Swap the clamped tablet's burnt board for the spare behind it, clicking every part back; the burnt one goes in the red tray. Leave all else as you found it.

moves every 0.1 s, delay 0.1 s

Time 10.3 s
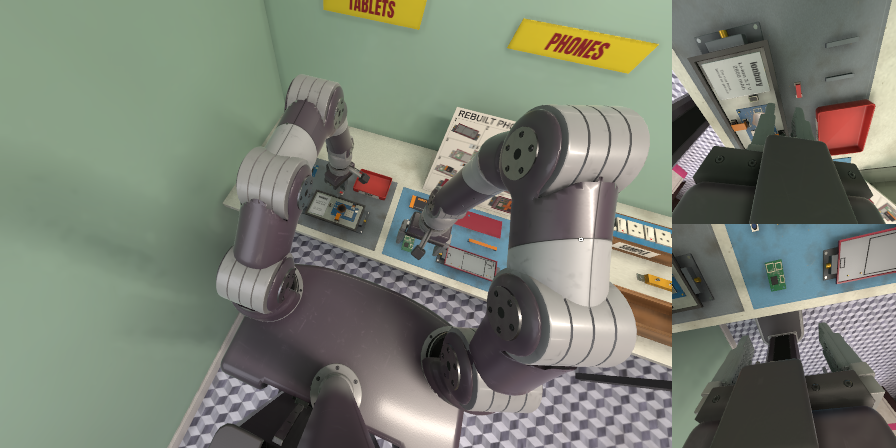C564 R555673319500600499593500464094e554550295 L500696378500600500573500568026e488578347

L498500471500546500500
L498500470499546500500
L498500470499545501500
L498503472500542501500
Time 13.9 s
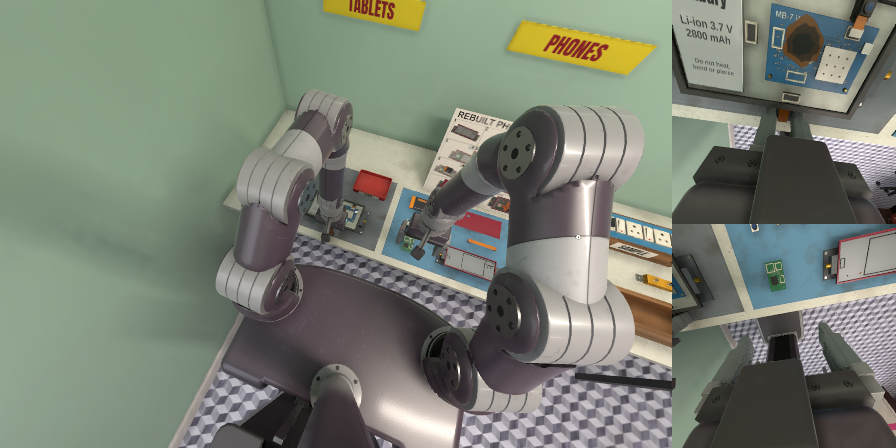C564 R555673319500600499593500464094e554550296 L494710347500600500593500463022e492583343

L499498499
L499492499
L500484500
L502474501
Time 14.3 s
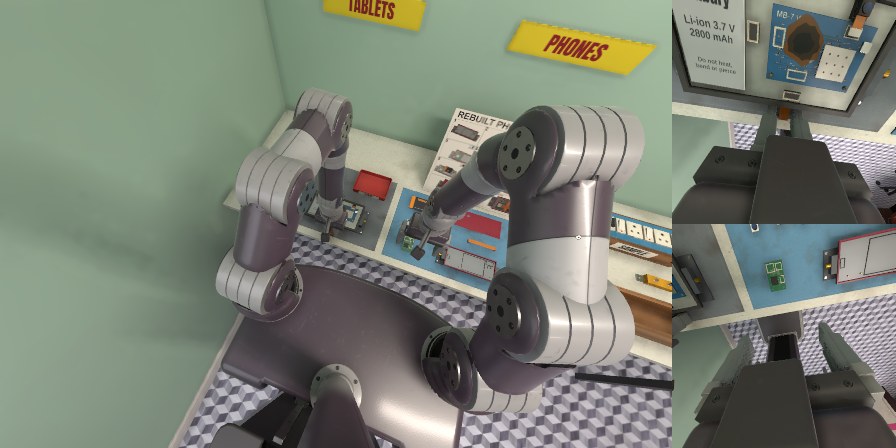C564 R555673319500600499593500464094e554550296 L494708347500600500593500463022e492582343

L506469505
L518476519e504483490
L530487534e510497496
L536495540
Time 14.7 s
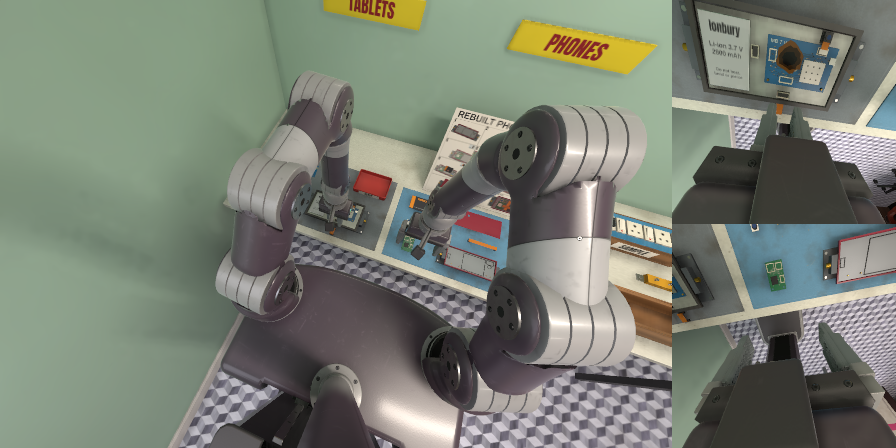C564 R555672319500600499593500464094e554549296 L499697353500600500593500463022e492572339

L536499539
L529506531
L520512521
L509514510
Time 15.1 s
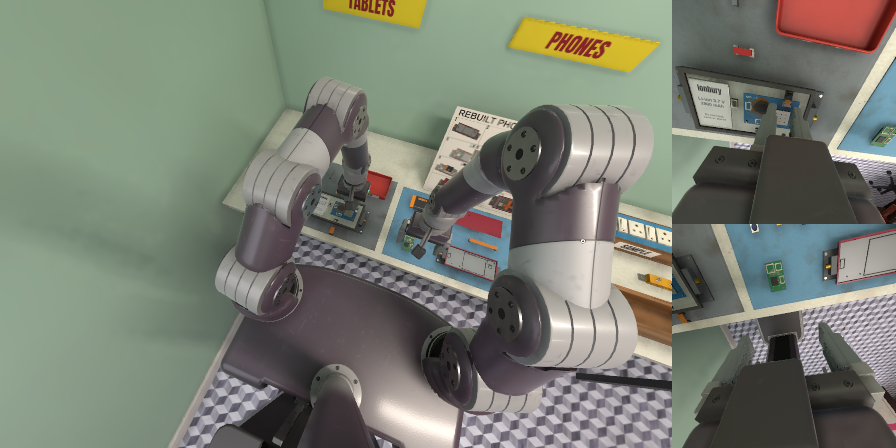C564 R554672319500600499593500464094e553549294 L512698367500600500593500463022e497576341

L503512503
L500507500
hold
hold
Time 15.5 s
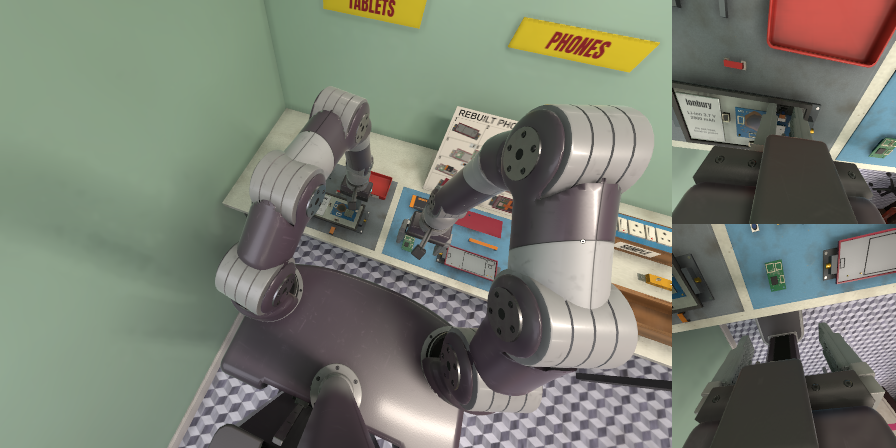C564 R555672319500600499593500464094e554549294 L514702369500600500593500463022e499582343

hold
L499499499500500500478
hold
hold
hold
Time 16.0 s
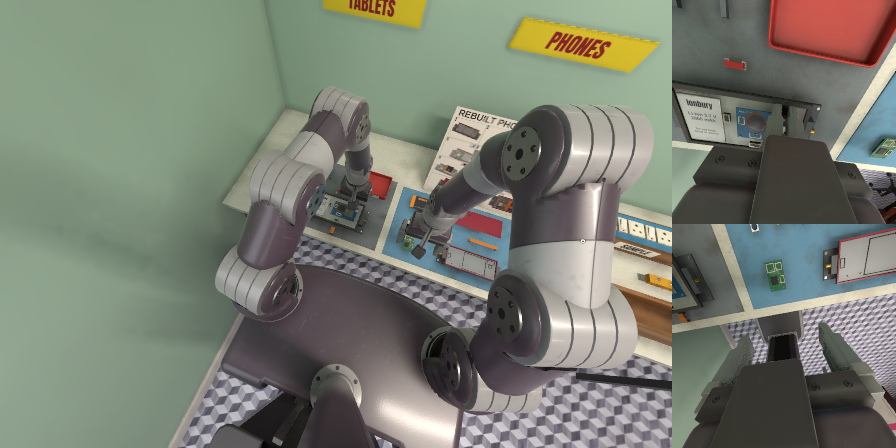C564 R555672319500600499593500464094e554549294 L513702369500600500593500463009e499582343

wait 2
L500493499
L501486500
L504481508
L508485518
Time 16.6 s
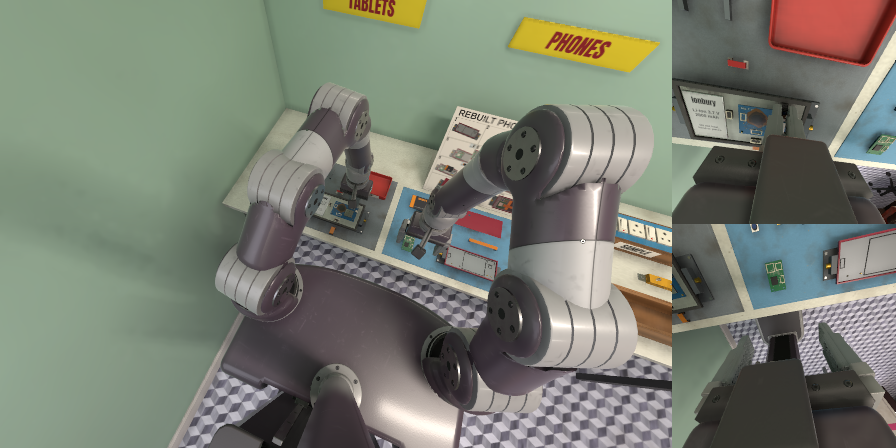C564 R555672319500600499593500464094e554549294 L514699370500600500593500463009e498580342

L511500525
L511515526
L507525516
L503527505
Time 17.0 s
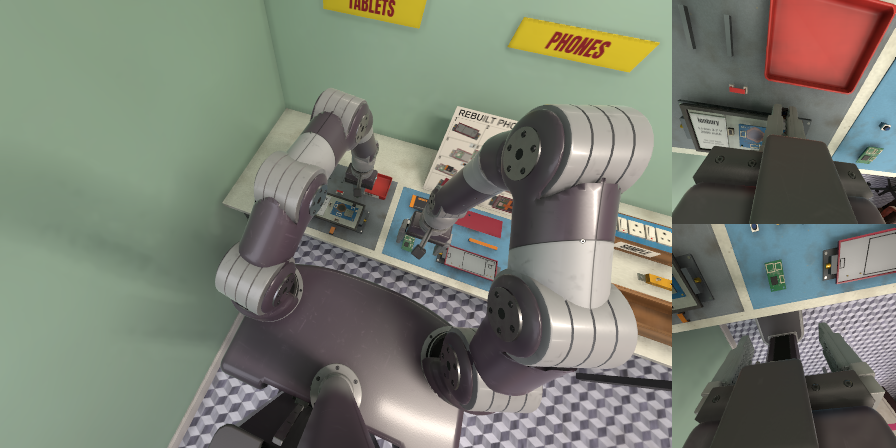C564 R555672319500600499593500464094e554549294 L518701380500600499593500463009e499584345

L501522500
L500514498
L499506499
hold
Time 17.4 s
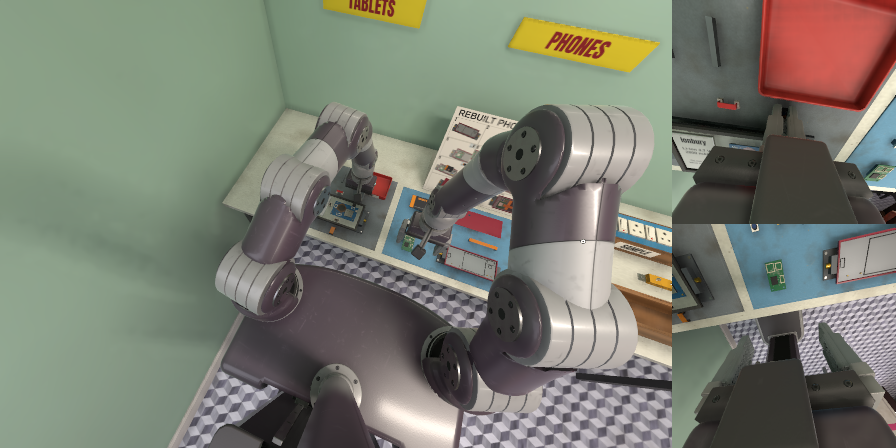C564 R554672319500600499593500464094e554549294 L518709380500600500593500463009e500593347

hold
hold
L500499499500500500527
hold
hold
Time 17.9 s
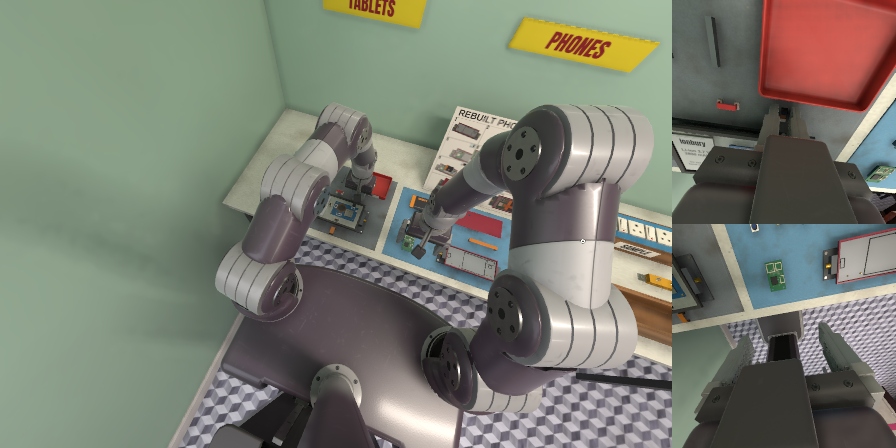C564 R555672319500600499593500464094e554549294 L518709380500600500593500463032e500593347

hold
L500496499
L500490499
L500482499
L500473499
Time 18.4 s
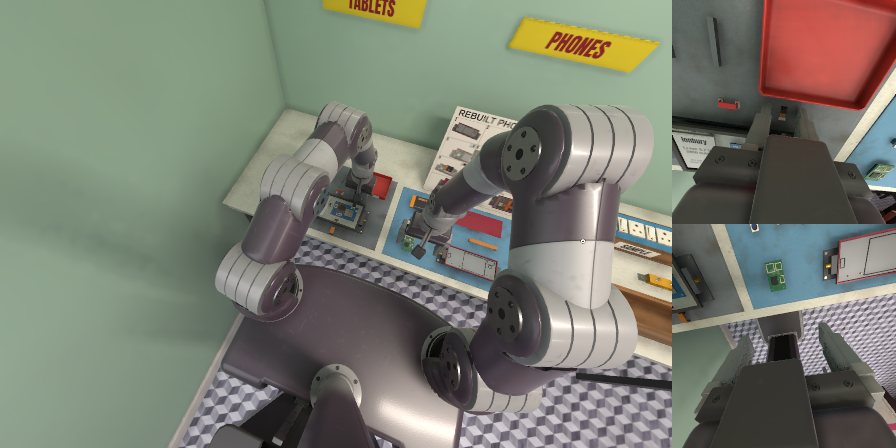C564 R554672319500600499593500464094e554549294 L518708380500600500593500463036e500592347

L495472490
L488477476
L482487464
L480495459
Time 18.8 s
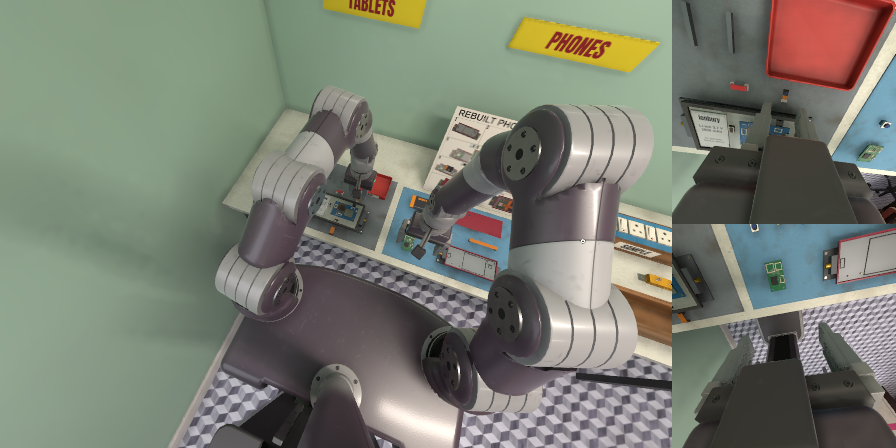C564 R554672319500600499593500464094e554549294 L516698376500600500593500463036e498581343

L482504464
L487513475
L493517486
L497515494
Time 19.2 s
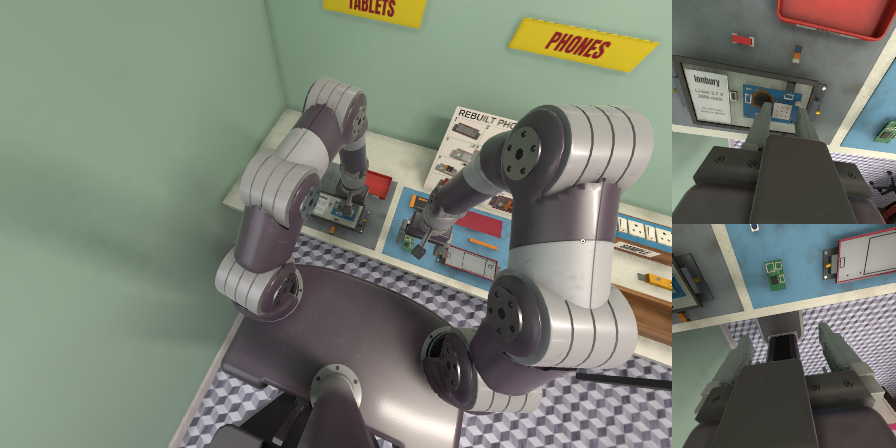C564 R555672319500600499593500464094e554549295 L509699363500600500593500463036e497576341

L499509497
hold
hold
hold
